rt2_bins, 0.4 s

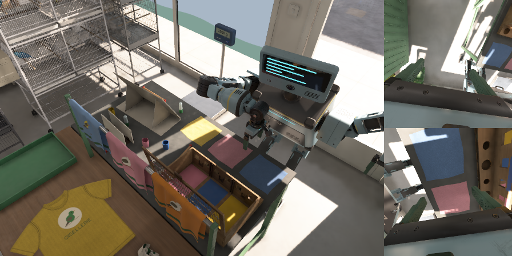R 364 -35 193, 0 1 -100, 100 -4 0, 110. L 360 500 392, 1 -1 -100, -1 -100 1, 110. Base. Camera 1252 377 1242, -51 -48 -72, -69 73 0

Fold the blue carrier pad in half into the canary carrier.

0 128 128 128 128 128 128 0 121 140 108 114 118 114 0 128 128 128
